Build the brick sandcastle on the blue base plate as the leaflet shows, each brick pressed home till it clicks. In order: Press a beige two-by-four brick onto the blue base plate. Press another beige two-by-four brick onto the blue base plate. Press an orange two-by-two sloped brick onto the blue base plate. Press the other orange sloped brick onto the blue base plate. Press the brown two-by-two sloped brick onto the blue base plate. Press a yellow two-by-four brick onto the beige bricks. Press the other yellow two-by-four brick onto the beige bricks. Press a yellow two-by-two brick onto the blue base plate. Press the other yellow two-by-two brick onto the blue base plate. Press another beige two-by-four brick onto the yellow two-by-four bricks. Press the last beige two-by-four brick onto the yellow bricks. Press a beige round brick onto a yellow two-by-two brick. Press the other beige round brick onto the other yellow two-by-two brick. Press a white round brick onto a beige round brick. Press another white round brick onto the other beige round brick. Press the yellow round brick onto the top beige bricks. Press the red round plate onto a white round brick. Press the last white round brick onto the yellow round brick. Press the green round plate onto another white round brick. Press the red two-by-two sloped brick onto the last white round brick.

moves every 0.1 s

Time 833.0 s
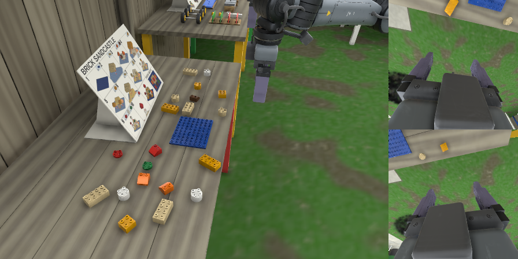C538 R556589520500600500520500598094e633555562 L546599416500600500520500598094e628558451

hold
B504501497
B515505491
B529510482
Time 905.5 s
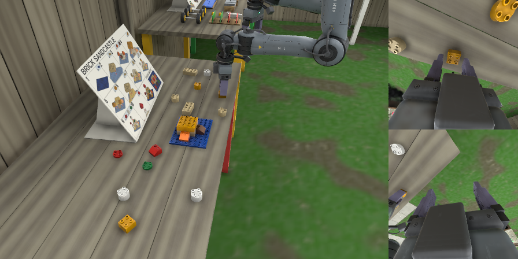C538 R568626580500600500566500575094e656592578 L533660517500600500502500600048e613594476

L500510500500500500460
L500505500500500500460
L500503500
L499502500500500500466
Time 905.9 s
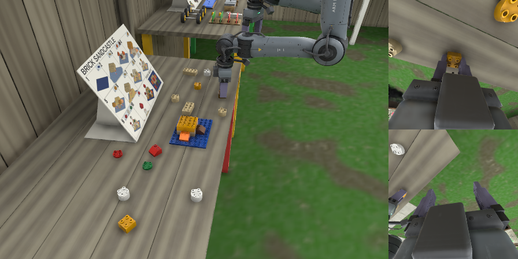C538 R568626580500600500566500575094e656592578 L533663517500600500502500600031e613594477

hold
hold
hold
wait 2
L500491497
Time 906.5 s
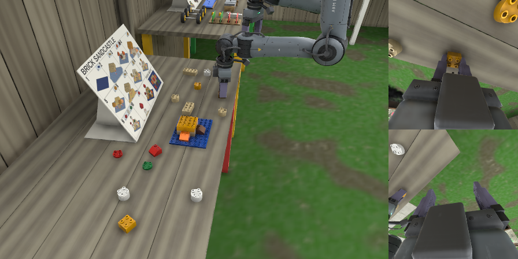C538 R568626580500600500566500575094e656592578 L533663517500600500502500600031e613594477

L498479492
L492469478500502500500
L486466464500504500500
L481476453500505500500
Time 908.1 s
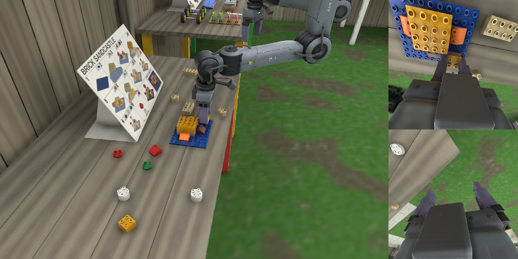C538 R568626580500600500566500575094e656592578 L513659465500600500520500598031e601596484

L499506499
hold
L500500501
hold
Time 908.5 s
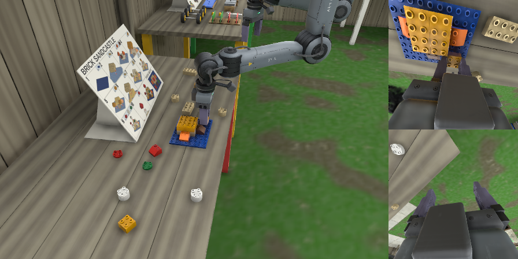C538 R568626580500600500566500575094e656592578 L513660465500600500520500598031e601596484

hold
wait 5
L498500501500499500500
L497501501
L498502501
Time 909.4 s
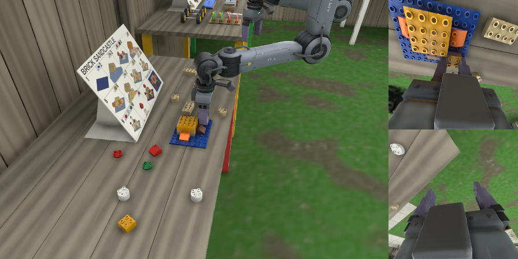C538 R568626580500600500566500575094e656592578 L512660465500600500519500598031e601596484

L499503500
L501505500
L501507500
L502508501
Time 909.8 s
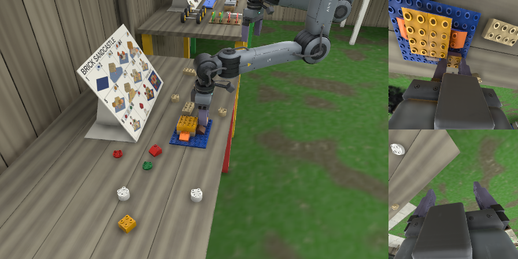C538 R568626580500600500566500575094e656592578 L512661466500600500519500598031e601596484

L502508501
hold
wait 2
L501504500500500500510
L500501500500500500506
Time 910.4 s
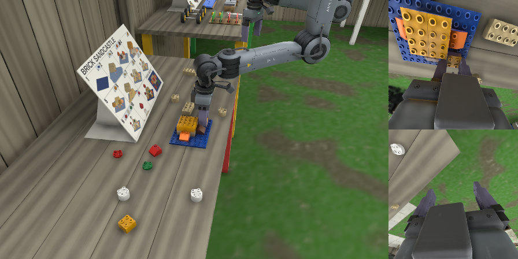C538 R568626580500600500566500575094e656592578 L512661466500600500519500598031e600596484

L500500500
hold
hold
hold
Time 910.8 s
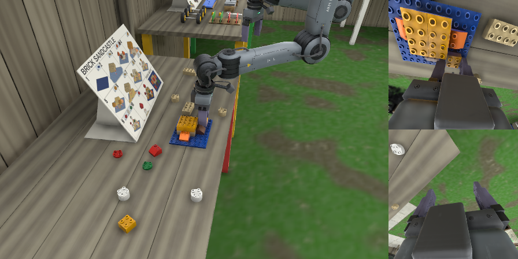C538 R568626580500600500566500575094e656592578 L512661466500600500519500598037e600596484

hold
hold
L500489500
L500479500
L500476500
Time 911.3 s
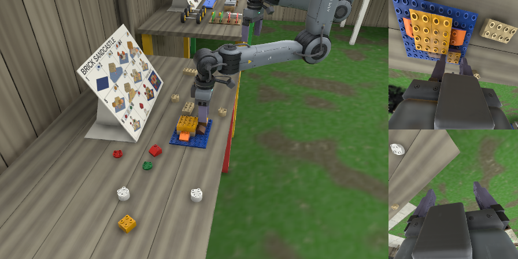C538 R568626580500600500566500575094e656592578 L512655465500600500519500598037e601596484

L499477500
L492486496
L482496490
L467497481
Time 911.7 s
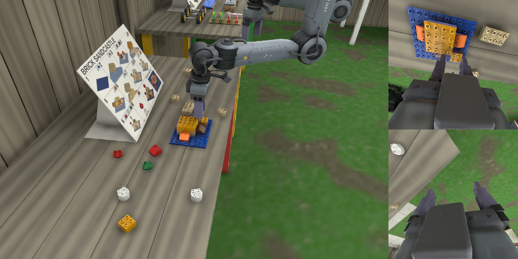C538 R568626580500600500566500575094e656592578 L507650462500600500519500598037e597596483

L454493473
L445486469
L442480467
L442478467
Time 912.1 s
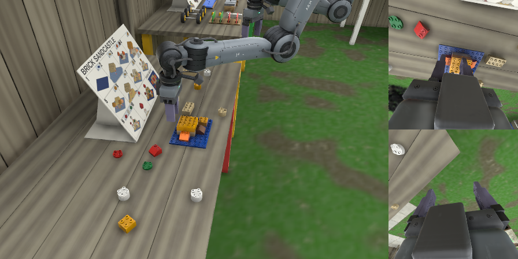C538 R568626580500600500566500575094e656592578 L485645451500600500519500598037e572591476

L443477467
L445477469
L449479472
L463485479
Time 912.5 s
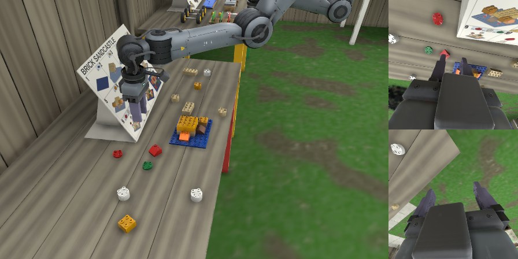C538 R568626580500600500566500575094e656592578 L461635437500600500519500598037e546575466

L478491487
L491498495500500500500
hold
hold
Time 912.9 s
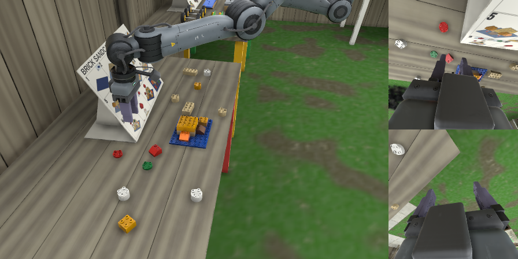C538 R568626580500600500566500575094e656592578 L455633433500600500519500598037e540567462

hold
B501501501
B505506509
B511516525
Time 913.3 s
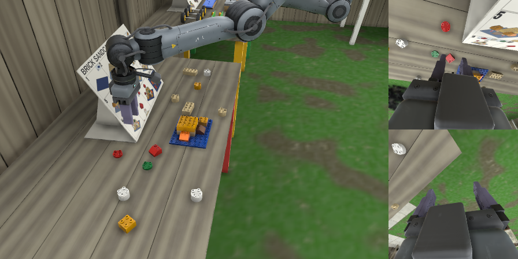C538 R567626580500600500565500576094e654592578 L455633432500600500518500598037e539568461

B518527541
B524537554
B527542562
B528543564
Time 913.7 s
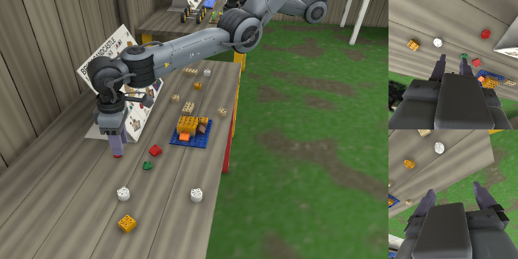C538 R537626557500600500550500586094e629592573 L454632391500600500500500600037e533568440

B526541560
B523535553
B518526540
B511516524
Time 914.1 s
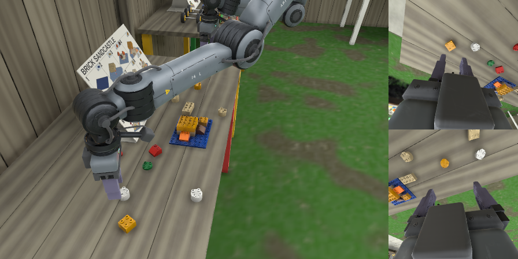C538 R517626535500600500537500593094e602592564 L459632359500600500485500599037e530568417

hold
hold
hold
hold
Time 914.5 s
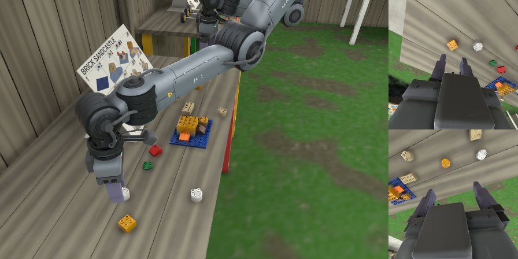C538 R517626535500600500537500593094e601592563 L460633359500600500485500599037e530568415

hold
hold
hold
hold
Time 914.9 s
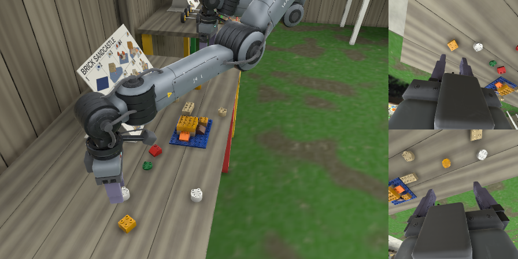C538 R517626535500600500537500593094e601592562 L460633358500600500485500599037e530568415

hold
R500501500 L500501500
R500506500e500506500 L500506500e500506500
R500513500e500514500 L500513500e500514500
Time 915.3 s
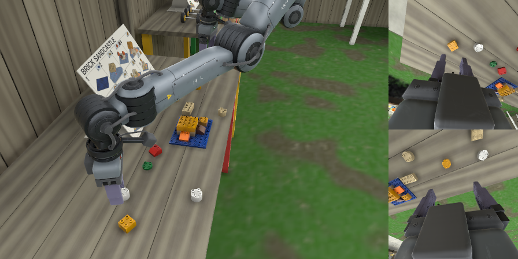C538 R517628535500600500537500593094e601593562 L460635358500600500485500599037e530568414

R501520500e500520500 L500520500e500519500
R500525500e501521500 L500525500e500520500
R500526500e501521500 L500525500e500520500
R500522500e500520500 L500522500e500520500
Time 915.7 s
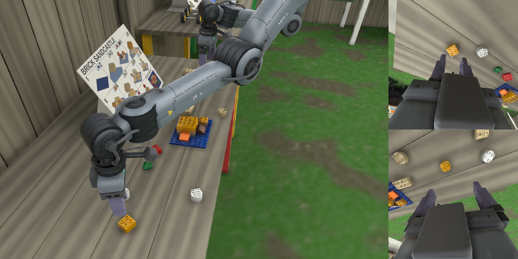C538 R517639535500600500537500593094e601602562 L460646358500600500485500599037e530577414

R500519500e500520500 L500520500e500520500
R500519500e500520500 L500519500e500520500
R500519500e500520500 L500518500e500520500
R500515500e499520500 L500515500e501521500
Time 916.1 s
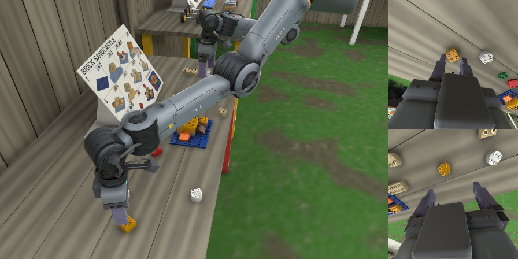C538 R517647535500600500537500593094e601611562 L460654358500600500485500599037e530586414

R500507500e498514500 L500508500e501516501
hold
hold
L500501500
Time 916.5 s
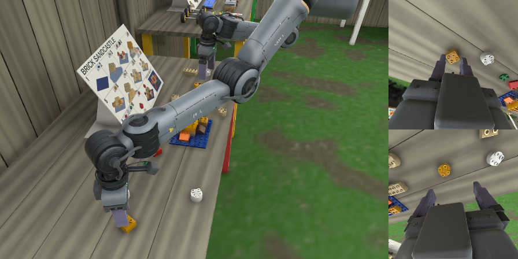C538 R517648535500600500537500593094e600615562 L460655358500600500485500599037e530590415

hold
hold
L500500500500503500500
L500501500500508500500
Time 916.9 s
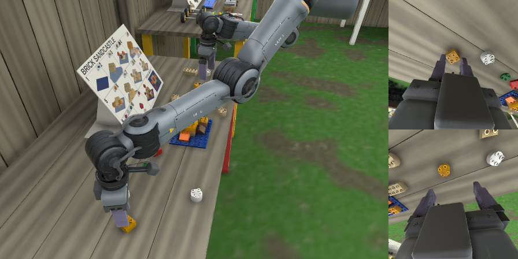C538 R517648535500600500537500593094e600615562 L460655358500600500488500599037e530590414

L500502499500515500500
L501502499500523500500
L501501499500529500500
L501501499500532500500
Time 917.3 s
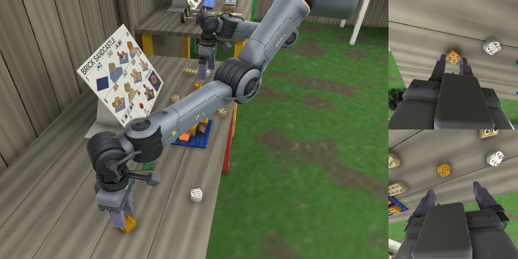C538 R517648535500600500537500593094e600615562 L460656358500600500526500597037e531590413

L501501499500531500500
L501501499500529500511
L501501500500523500500
L500502500500515500500
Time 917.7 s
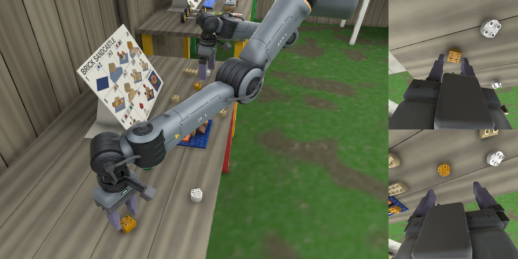C538 R517648535500600500537500593094e600615562 L461656358500600500559500581043e531588410

L500503500500508500500
L500503500
hold
hold
hold
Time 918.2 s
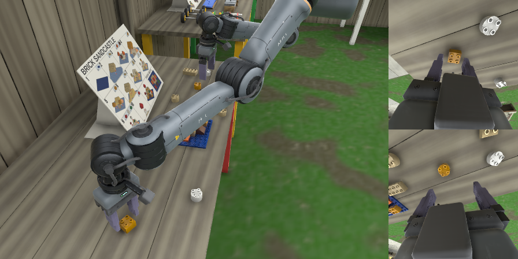C538 R517648535500600500537500593094e600615562 L461657358500600500565500576048e531587410

L502503501501498500500
L504507501
L503511501500499500500
L501513500500499501460
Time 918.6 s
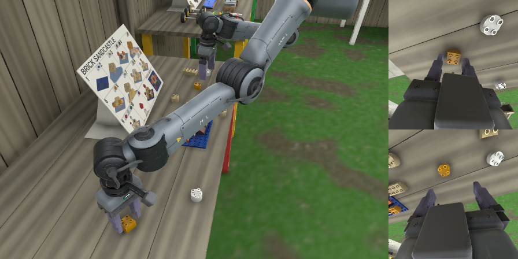C538 R517648535500600500537500593094e600615562 L462660358500600500563499577048e532588410

L500510500500499500460
L500505500500500500460
L500502500
L500502500
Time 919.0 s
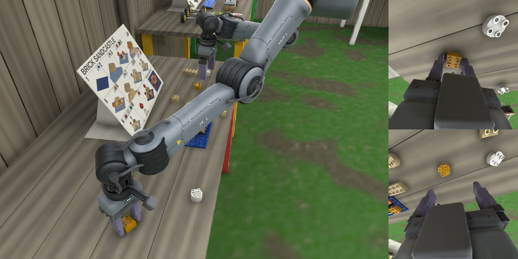C538 R517648535500600500537500593094e600615562 L462663358500600501563500578037e532588409

L500501500500500500463
hold
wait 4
L500499500
L500498500
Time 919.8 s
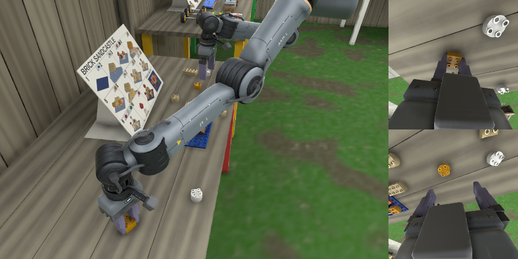C538 R517648535500600500537500593094e600615562 L462663358500600501563500578031e532587409

L500498500
hold
hold
L500499500
R500495500e500495500 L500495500e500496501
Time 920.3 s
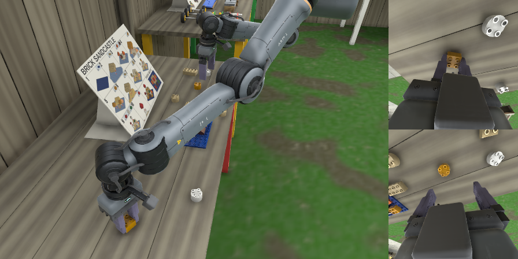C538 R517648535500600500537500593094e600615562 L462662358500600501563500578031e532588409

R500487500e500487500 L500487500e500487501
R499480500e500481500 L500479500e501481500
R499476500e499479500 L500476500e501481501
R500475500e499479500 L500476500e501481501
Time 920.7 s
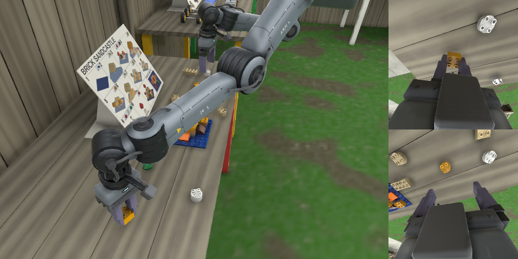C538 R517638535500600500537500593094e600607562 L462653358500600501563500578031e532581410

R501479500e500480500 L500479501e500480500
R500486500e501481500 L500485500e499479499
R500494500e502488500 Le499485499
hold
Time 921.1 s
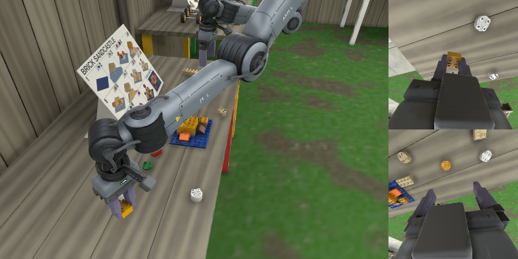C538 R517633535500600500537500593094e600599562 L462648358500600501563500578031e532572410

hold
hold
hold
B500499500
B498494498
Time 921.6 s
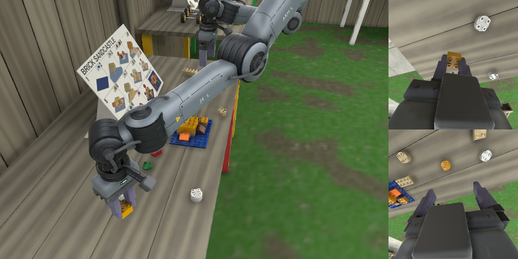C538 R517633535500600500537500593094e601600563 L462647358500600500563500578031e532573410

B495485495
B491474491
B488464488
B486456486
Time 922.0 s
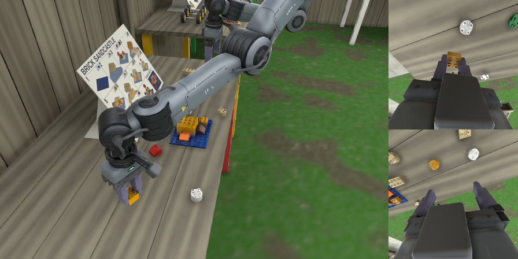C538 R524633546500600500539500592094e609599571 L465647370500600501565500576031e536573420

B483449483
B481444481
B480441481
B479439480
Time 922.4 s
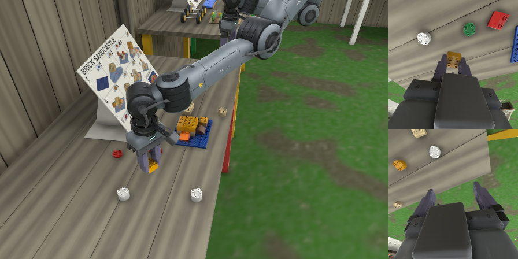C538 R541633567500600500543500590094e630600591 L473647395500600501569500573031e549573444

B480440480
B481443481
B482447483
B484454484
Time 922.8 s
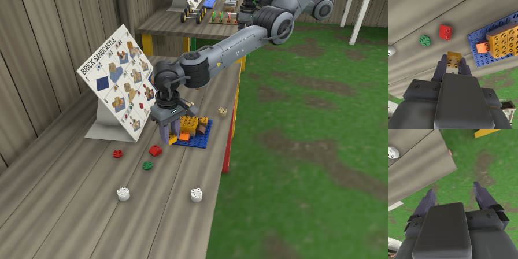C538 R566633595500600500549500587094e652600610 L486648428500600501573500568031e563573469

B487462487
B490470490
B494480493
B497491497
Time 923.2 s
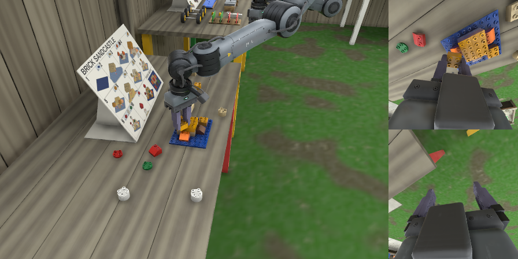C538 R578633607500600500552500585094e665600620 L493648442500600501575500566031e571573481

hold
hold
hold
hold
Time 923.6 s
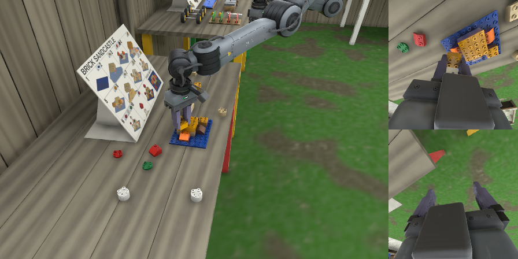C538 R578633607500600500552500585094e665600620 L493647443500600501575500566031e571573481

hold
hold
hold
hold
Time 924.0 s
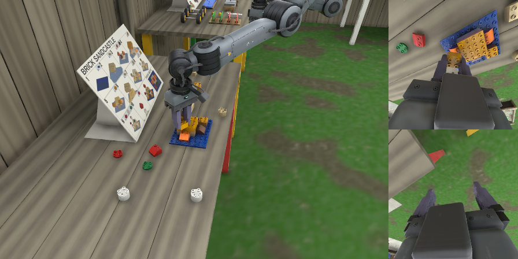C538 R578633608500600500552500585094e666600620 L493648443500600501575500566031e571573482

L504501500500496500500
L508501499500490500500
L515502499500482500500
L520502499500474500500
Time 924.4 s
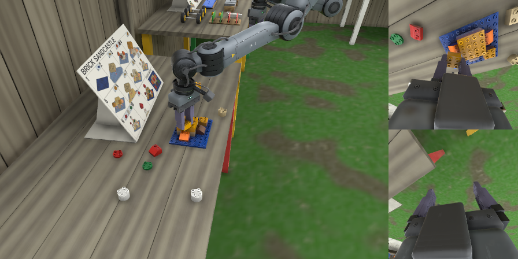C538 R578633608500600500552500585094e666600620 L496648443500600501568500574031e575577484

L524502499500470500500
L523501498500471499500
L518502498500477499500
L512503499499484500500
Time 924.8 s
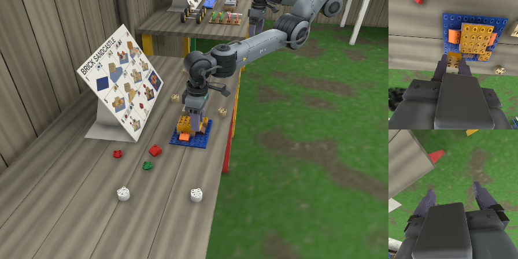C538 R578633608500600500552500585094e666599620 L506649442500600501527499596031e583586489

L507508500499491500500
L502513500
L500518500
L499520499
